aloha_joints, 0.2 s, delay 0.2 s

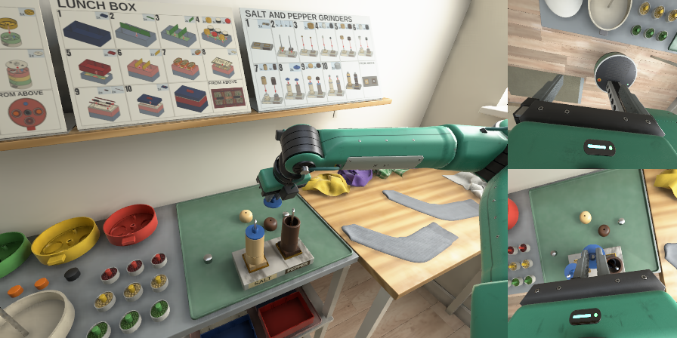R joints 117 59 -104 128 -102 79 72, 536 -248 223, 50 -1 -87, -2 -100 0, 14. L joints 139 80 -98 128 124 -116 55, 335 383 336, 0 0 -100, 0 -100 0, 110. Torso joints 601. Base. Head -22 30. Camera 138 -33 567, 80 -32 -50, -37 -93 0
[2.430, 1.404, -1.712, 2.231, 2.156, -2.018, 0.956, 1.00, 2.034, 1.026, -1.812, 2.243, -1.782, 1.373, 1.257, 0.13, 0.601, 0.000, 0.000, 0.000, -0.382, 0.524]

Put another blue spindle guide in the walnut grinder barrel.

[2.429, 1.402, -1.713, 2.230, 2.154, -2.017, 0.955, 1.00, 2.089, 1.187, -1.816, 2.315, -1.742, 1.391, 1.142, 0.00, 0.601, 0.000, 0.000, 0.000, -0.382, 0.525]
